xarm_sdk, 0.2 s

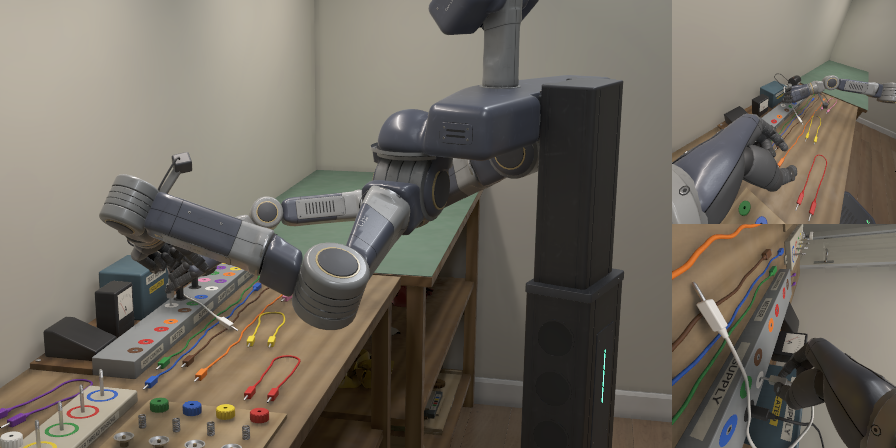R 668 143 74, 74 18 -64, -18 98 6, 0, tips 15 38 124, 16 59 125, 7 45 62, -10 43 56, -22 42 50. L 356 419 241, -24 -67 -70, -94 34 0, 13, tips 15 -27 125, 15 -67 125, 6 -43 74, -10 -40 66, -21 -39 59. Base. Camera -702 1579 681, 55 -80 -24, -83 -56 0
right.set_servo_cartesian([668.3, 143.3, 74.0, 174.3, 49.8, -173.9])
right.set_gripper_position(0)
right.move_thumb(15.5, 38.0, 123.6)
right.move_index(15.8, 58.6, 125.0)
right.move_middle(6.6, 44.9, 62.1)
right.move_ring(-10.0, 43.5, 55.6)
right.move_little(-22.1, 42.3, 50.5)
left.set_servo_cartesian([356.3, 419.4, 240.6, -179.8, -45.2, -110.0])
left.set_gripper_position(119)
left.move_thumb(15.2, -26.7, 124.7)
left.move_index(15.4, -67.0, 125.0)
left.move_middle(6.2, -43.3, 74.4)
left.move_ring(-9.7, -40.4, 65.9)
left.move_little(-21.4, -39.0, 59.4)
base.move(0.0, 0.0, 0.0)

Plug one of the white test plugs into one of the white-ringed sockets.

right.set_servo_cartesian([668.6, 142.0, 70.6, 174.7, 49.4, -173.6])
right.move_thumb(19.8, 63.9, 111.6)
right.move_index(21.2, 30.8, 111.2)
right.move_middle(6.6, 45.0, 63.0)
right.move_ring(-10.1, 43.7, 55.5)
right.move_little(-21.7, 42.4, 50.4)
left.set_servo_cartesian([356.4, 419.5, 240.6, -179.8, -45.2, -110.0])
left.set_gripper_position(117)
left.move_thumb(15.8, -26.8, 124.3)
left.move_index(15.3, -67.0, 125.0)
left.move_middle(5.7, -42.9, 73.9)
left.move_ring(-9.8, -40.6, 65.1)
left.move_little(-21.6, -39.1, 59.5)
base.move(0.1, -0.2, 0.0)
